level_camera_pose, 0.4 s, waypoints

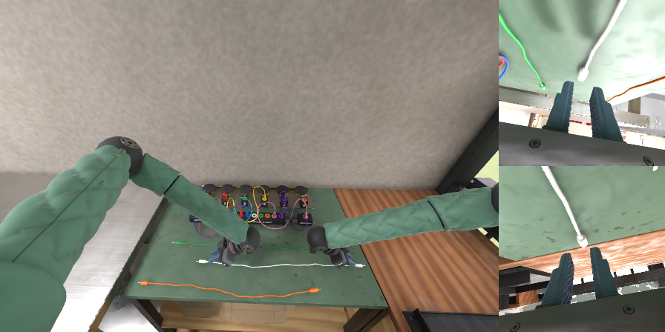R 410 763 405, 74 67 -3, 4 0 100, 21. L -154 763 420, -74 67 5, -7 0 -100, 21. Base. Camera 812, 0 58 81, 100 0 0
R602691351574567497504500600021 L461691355426567505493500400021 B500500500

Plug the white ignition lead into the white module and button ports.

R610694351574567498503500600021 L454694355426567505493500400021
